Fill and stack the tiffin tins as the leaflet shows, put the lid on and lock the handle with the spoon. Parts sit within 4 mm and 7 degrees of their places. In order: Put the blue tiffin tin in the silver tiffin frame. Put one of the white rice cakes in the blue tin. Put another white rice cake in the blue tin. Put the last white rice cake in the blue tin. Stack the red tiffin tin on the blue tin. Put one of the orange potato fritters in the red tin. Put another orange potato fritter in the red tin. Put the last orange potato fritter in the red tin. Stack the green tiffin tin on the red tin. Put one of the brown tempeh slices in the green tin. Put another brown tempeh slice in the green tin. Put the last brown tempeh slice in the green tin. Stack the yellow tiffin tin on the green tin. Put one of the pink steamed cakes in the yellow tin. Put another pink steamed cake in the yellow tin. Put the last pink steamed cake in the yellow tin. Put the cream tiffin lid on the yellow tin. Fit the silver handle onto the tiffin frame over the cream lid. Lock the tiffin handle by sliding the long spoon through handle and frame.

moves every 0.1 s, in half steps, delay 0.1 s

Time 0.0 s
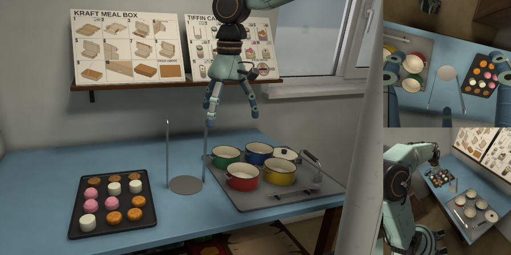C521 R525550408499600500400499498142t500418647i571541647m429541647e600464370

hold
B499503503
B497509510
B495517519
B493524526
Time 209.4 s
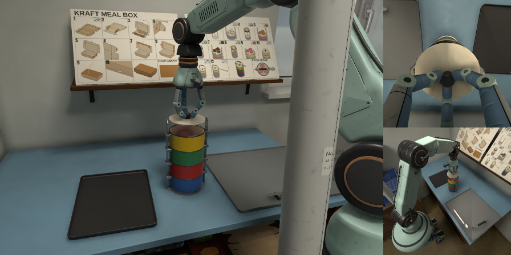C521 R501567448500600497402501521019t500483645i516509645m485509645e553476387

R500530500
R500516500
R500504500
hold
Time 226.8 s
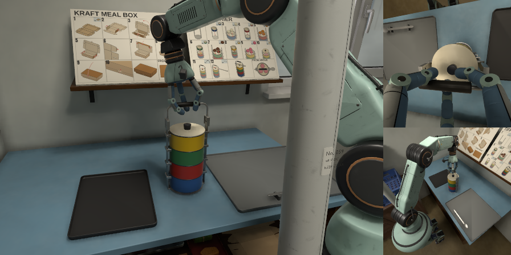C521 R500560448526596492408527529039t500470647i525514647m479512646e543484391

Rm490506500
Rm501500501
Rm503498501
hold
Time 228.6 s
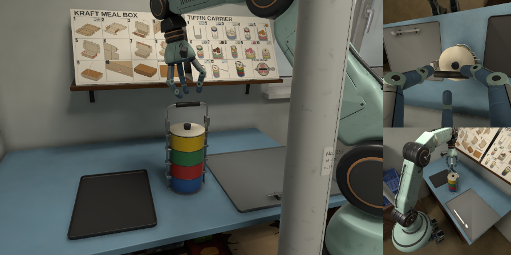C521 R501545446526596492408527529052t500466647i530517647m471517646e545481388

Rt500478504i519511504m481511504
Rt500463502i532519502m467519502
Rt500459498i535520498m465520498
Rt500473496i525515496m474515496
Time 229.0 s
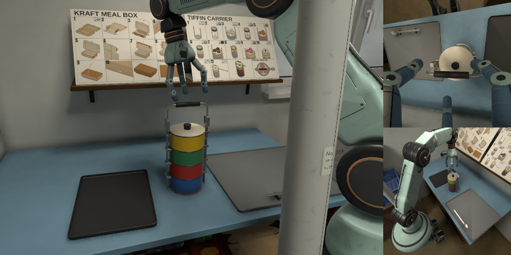C521 R501545446526596492408527529118t500432650i557533650m442533650e545481388

Rt500486497
Ri505503498
hold
hold
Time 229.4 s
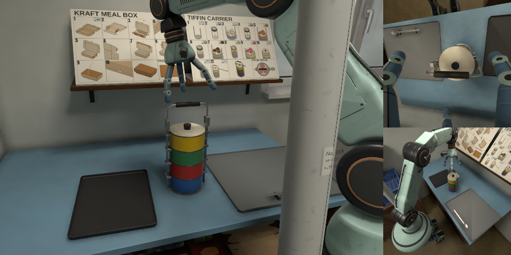C521 R501545446526596492408527529142t500418647i570541647m429541647e545481388

R514508496502510499500t500506500i495497500m505497500
R529518491506524499500t500513500i489494500m510494500
R550532483513542500500i490494500m510494500
R567544477516556501500t500509500i491494500m509495500
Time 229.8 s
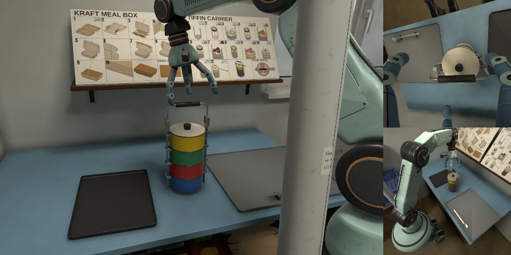C521 R507549444525597493415525546127t500429647i561536647m438536647e549477386

R578550474518566500500t500506500i490494500m509495500
R581552475518570500500t500505500i490494500m509495500
R583554474518572500500t500505500i490494500m509495500
R584552471518570500500t500506500i490494500m509495500
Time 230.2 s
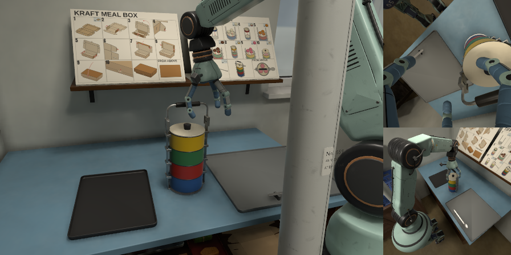C521 R524561439520598494450516585106t500436647i551529647m448530647e561469379

R584552471515572499500t500507500i490494500m509494500
R585554473513572500500t500508499i490494499m509494499
R584554480514570502500t500509500i490494495m510494499
R586554486514572502500t500509500i490494491m510494494
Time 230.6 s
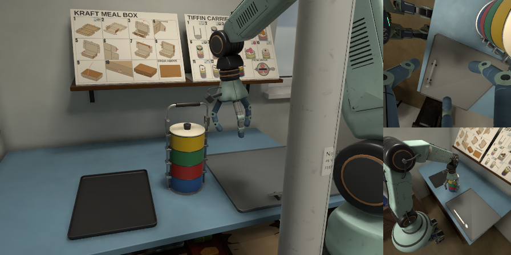C521 R543573434516599495501505600083t500445647i539522645m458524646e569465373

R586550495513572500500t500509500i488493487m510494491
R588550503512574501500t500509499i496498494m511494487
R590552508512574501500t500511493i496498494m504498494
R591552510512572501500t500512490m504498495
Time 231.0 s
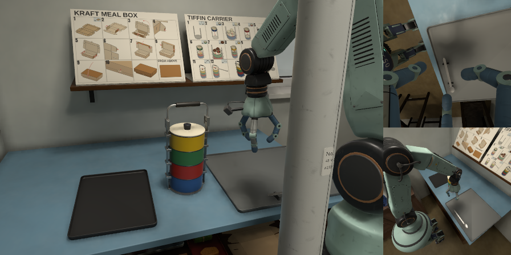C521 R562584434511599496554497584058t500457645i529517635m471516635e574465375

R589550511510572502500t500512488m502499498
R589550511510572502500t500508496i497498498m504498496
R587550512509572500500t500499501i499500500m501499499
R589552511507574501500t500500498
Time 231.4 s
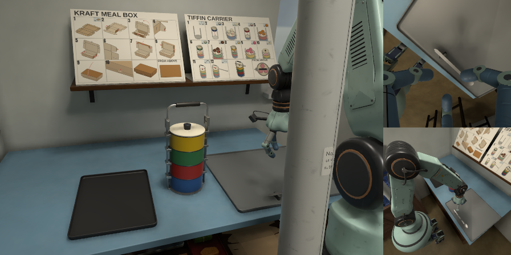C521 R581595437507600497590495542046t500468637i526515632m474515632e579467382

R589552511508572503500t500501497i499500500m500500501
R592552512508572503500t500502499i497498499m504498499
R590552513505574502500t500500499i501500500m500501500
R586552513504572503500t500501498m499501500
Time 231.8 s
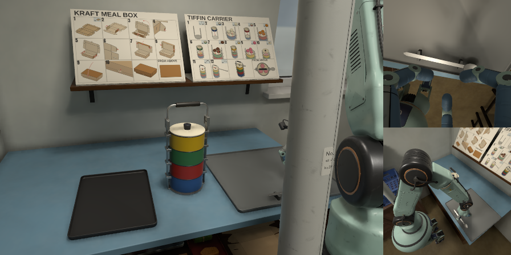C521 R601607440503600498599497488044t500468635i525515632m475514632e588473392

R578552512504564503500
R566552509504552503500
R542548505503532501500
R521544501502516499500
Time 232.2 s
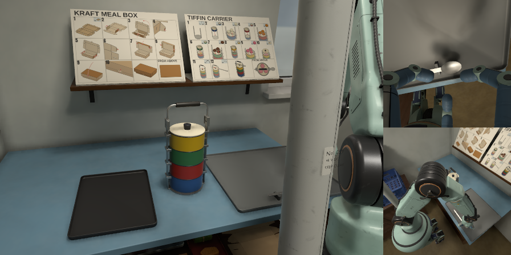C521 R615618442499600499587500451046t500469632i527515632m473516633e597481401

R505534502502506499500
R501524502
hold
R500502500
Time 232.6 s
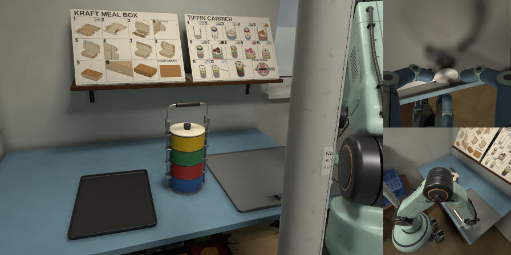C521 R616623442500600500586500448046t500469632i527515632m473516633e599484405

hold
hold
R500506504
R501512506499502498500
R500516504
